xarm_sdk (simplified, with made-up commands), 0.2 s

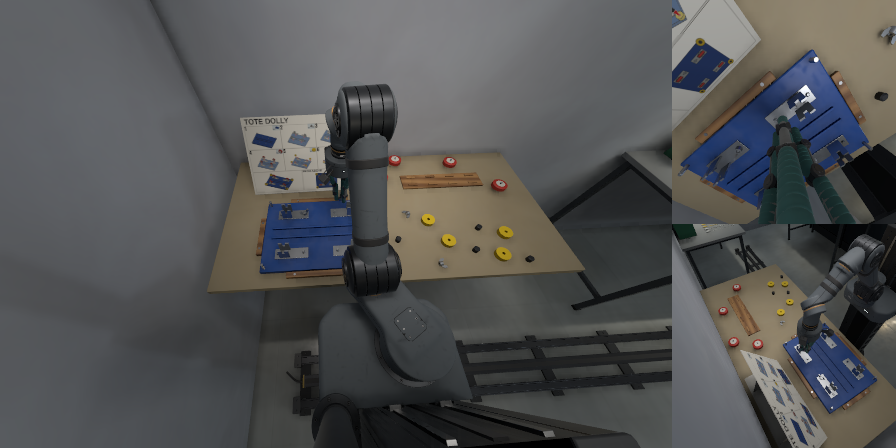R 557 111 107, -1 -1 -100, 5 -100 1, 17. Base. Camera 11 165 733, 56 -4 -83, -6 -100 0
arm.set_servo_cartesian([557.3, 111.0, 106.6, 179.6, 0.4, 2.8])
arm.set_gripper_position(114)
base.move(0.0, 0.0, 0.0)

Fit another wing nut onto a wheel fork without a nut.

arm.set_servo_cartesian([551.6, 140.2, 87.3, 179.8, 0.3, 8.5])
arm.set_gripper_position(10)
base.move(0.0, -0.2, 0.0)
